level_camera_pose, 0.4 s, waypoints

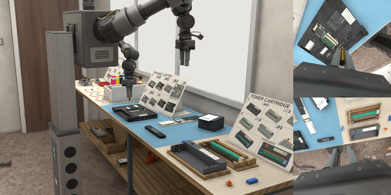R 195 216 1611, 0 100 0, 48 0 -88, 30. L -116 503 2095, 0 100 1, -53 1 -85, 14. Base. Camera 1457, 0 24 97, 100 0 0
R549554653500600500548500412030 L471626774500600501447501415014 B500500500

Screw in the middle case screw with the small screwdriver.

L471627774500600500400500492000
